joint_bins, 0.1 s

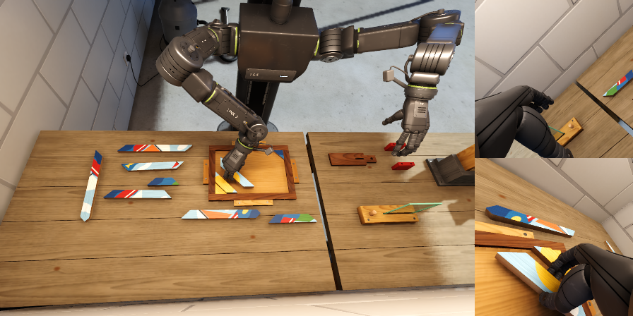R joints 117 20 -134 115 71 -74 138, 493 -132 32, 0 0 -100, 74 -68 0, 24, tips 13 20 104, 20 56 106, 5 56 105, -8 35 47, -18 35 43. L joints 151 59 -125 107 -82 73 -137, 501 279 312, 0 0 -100, -100 0 0, 81, tips 13 10 103, 18 -89 104, 3 -90 105, -11 -90 102, -24 -88 86. Torso joints 614. Base. Camera 863 -179 826, -48 6 -87, 0 100 7

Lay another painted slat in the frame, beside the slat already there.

128 128 128 128 128 128 128 29 128 128 128 128 128 128 128 128 128 128 128 128 128 128 128 128 128 128 128 128 128 128 255 128 128 128 128 128 128 128 128 128 128 128 128 128 128 128 128 128 128 128
